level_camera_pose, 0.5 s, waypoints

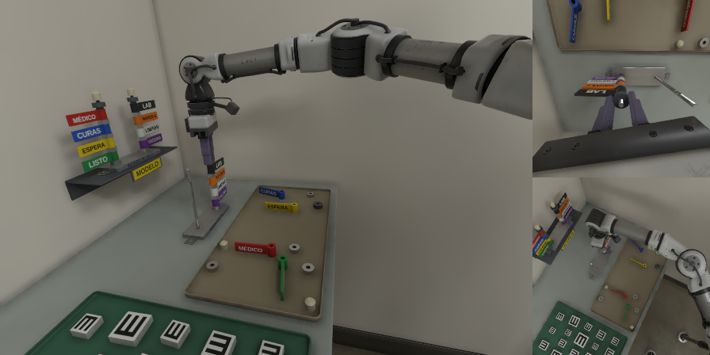R -168 214 676, 0 100 -1, -2 -1 -100, 25. Camera 381, -2 38 92, 100 5 0
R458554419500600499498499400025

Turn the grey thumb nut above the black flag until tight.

R458553419500600500519500402038
